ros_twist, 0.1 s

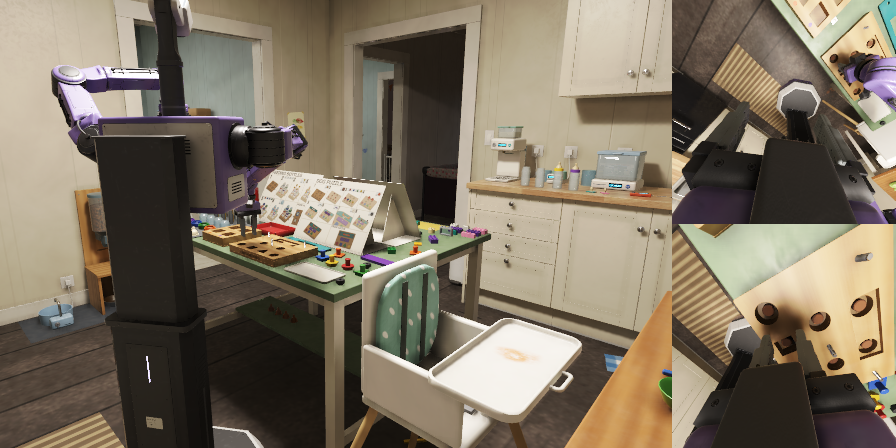R 541 11 87, 1 0 -100, 63 -78 1, 34. L 475 254 460, 0 0 -100, 0 -100 0, 94. Base. Camera -1031 -641 504, 96 18 -22, 18 -98 0

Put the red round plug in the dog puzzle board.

right_twist: {linear: {x: -0.083, y: -0.265, z: 0.001}, angular: {x: 0.00, y: 0.00, z: 0.00}}
right_gripper: {position: 0.034}
left_twist: {linear: {x: 0.000, y: 0.000, z: 0.000}, angular: {x: 0.00, y: 0.00, z: 0.00}}
left_gripper: {position: 0.094}
cmd_vel: {linear: {x: 0.000, y: 0.000}, angular: {z: 0.00}}
